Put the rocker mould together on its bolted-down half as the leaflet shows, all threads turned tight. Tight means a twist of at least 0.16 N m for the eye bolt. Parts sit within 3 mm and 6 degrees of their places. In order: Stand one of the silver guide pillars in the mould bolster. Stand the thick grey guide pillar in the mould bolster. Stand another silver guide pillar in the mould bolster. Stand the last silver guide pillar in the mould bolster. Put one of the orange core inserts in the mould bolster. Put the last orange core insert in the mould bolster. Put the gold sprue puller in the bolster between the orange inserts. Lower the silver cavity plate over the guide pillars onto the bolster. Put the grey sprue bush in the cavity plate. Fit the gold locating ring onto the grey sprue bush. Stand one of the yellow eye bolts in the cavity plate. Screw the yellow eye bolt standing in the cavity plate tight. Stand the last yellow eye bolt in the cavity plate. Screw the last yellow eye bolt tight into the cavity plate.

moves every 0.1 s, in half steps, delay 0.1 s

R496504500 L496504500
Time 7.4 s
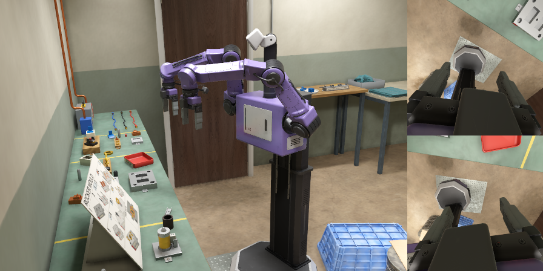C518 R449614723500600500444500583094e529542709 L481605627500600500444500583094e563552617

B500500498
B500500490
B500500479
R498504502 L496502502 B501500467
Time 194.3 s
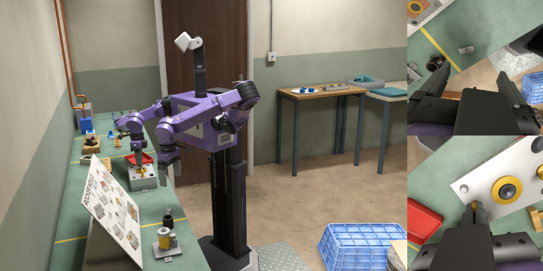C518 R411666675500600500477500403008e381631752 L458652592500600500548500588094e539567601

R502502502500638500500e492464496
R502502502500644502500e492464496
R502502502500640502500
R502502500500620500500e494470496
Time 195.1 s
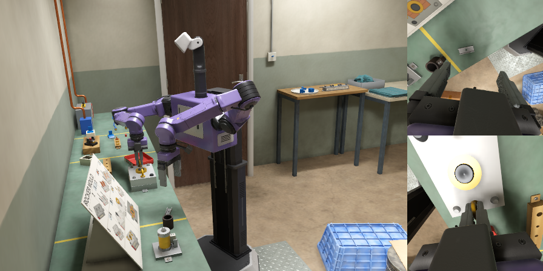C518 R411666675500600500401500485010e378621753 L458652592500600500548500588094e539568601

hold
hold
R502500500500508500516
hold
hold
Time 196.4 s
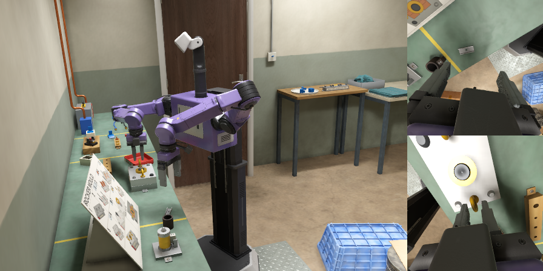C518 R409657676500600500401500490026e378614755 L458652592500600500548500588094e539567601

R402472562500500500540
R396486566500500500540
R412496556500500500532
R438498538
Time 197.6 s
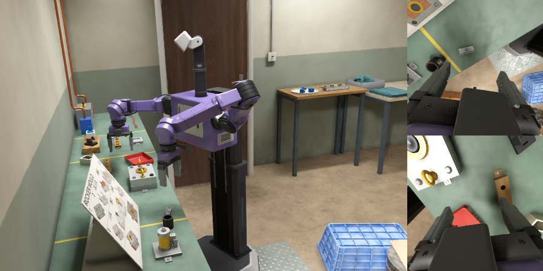C518 R387652689500600500401500489094e380613773 L458652592500600500548500588094e539567601

hold
hold
hold
hold
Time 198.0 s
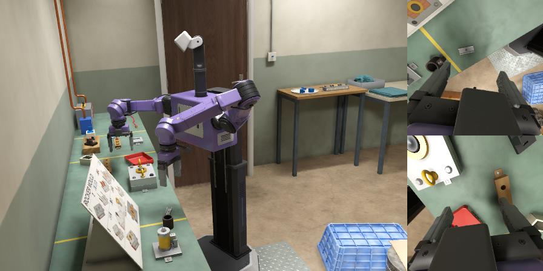C518 R387652689500600500401500489094e380613773 L458652592500600500548500588094e539567601

done
